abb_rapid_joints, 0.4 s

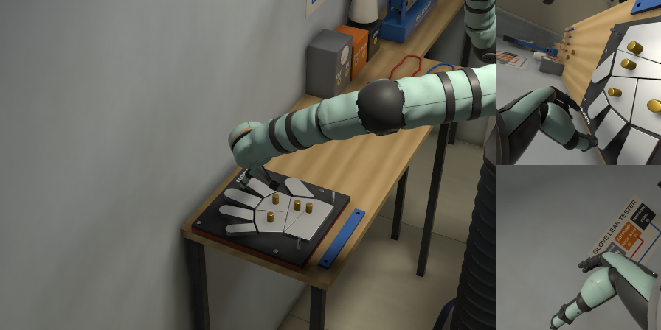R joints 44 15 -14 138 26 -91 149, 480 -72 482, 59 79 17, 81 -59 -5, 81, tips 13 -10 103, 18 89 104, 3 89 105. L joints 81 60 -113 56 -17 54 32, 599 342 84, 41 -2 -91, 2 100 -1, 32, tips 12 -8 105, 13 -70 105, 5 -37 62. Torso joints 280. Base. Camera -44 1471 1096, 40 -69 -60, -87 -49 -2
T_ROB_R: MoveAbsJ [44.1,14.6,-13.6,138.2,26.1,-91.4,148.5], vmax, fine, tool0;
T_ROB_R: g_MoveTo 80.6;
T_ROB_R: Set_thumb [12.6,-10.2,103.3];
T_ROB_R: Set_index [17.8,89.0,104.3];
T_ROB_R: Set_middle [3.4,89.5,105.3];
T_ROB_L: MoveAbsJ [81.2,59.9,-112.9,55.7,-17.4,53.9,31.7], vmax, fine, tool0;
T_ROB_L: g_MoveTo 32.3;
T_ROB_L: Set_thumb [12.1,-8.4,104.6];
T_ROB_L: Set_index [12.7,-70.0,105.1];
T_ROB_L: Set_middle [5.1,-36.7,62.2];
Set_torso [280.4];
Set_base [0.0,0.0,0.0];

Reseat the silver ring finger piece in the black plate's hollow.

T_ROB_L: MoveAbsJ [79.0,58.3,-111.7,52.0,-15.4,51.5,33.3], vmax, fine, tool0;
T_ROB_L: Set_thumb [12.3,-8.9,104.5];
T_ROB_L: Set_index [12.7,-70.1,105.0];
T_ROB_L: Set_middle [5.2,-36.9,61.5];
